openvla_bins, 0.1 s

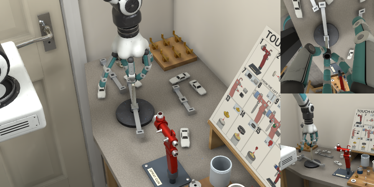R -22 -54 1383, 7 76 65, 61 48 -63, 17, tips 0 -16 146, 90 -29 145, 10 13 146, -11 14 146, -89 -29 145. Base. Camera 1030, -4 -75 -66

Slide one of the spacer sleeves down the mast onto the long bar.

128 132 131 128 128 128 4 128 128 128 128 128 128 128 128 128 128 128 128 128 128 128 128 128 128
